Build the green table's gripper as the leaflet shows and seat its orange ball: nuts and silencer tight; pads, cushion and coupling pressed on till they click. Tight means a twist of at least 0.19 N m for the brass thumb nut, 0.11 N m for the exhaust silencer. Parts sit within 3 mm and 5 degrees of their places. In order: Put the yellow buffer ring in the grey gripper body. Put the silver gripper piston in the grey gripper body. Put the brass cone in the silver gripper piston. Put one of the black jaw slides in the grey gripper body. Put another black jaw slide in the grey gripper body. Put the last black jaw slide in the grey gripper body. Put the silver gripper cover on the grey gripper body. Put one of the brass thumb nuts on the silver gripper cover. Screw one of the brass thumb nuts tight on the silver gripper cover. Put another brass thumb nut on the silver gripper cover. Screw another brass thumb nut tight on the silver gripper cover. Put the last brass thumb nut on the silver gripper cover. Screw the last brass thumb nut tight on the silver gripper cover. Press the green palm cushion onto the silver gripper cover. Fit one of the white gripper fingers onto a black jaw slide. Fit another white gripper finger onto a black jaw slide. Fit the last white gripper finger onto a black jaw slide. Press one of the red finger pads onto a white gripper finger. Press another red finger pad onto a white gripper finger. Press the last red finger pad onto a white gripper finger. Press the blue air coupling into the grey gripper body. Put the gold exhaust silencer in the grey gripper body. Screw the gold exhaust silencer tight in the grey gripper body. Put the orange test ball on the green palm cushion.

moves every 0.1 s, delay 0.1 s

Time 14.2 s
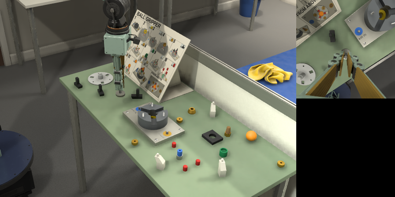C534 R473704594500600500481500402011e410522611

R541476457
R543481456
R545487455
R544495455
R538507460
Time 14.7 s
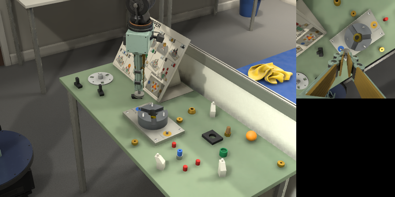C534 R495693572498600501481501402011e412529601

R531518468
R519524480
R509522490
R502514497
hold
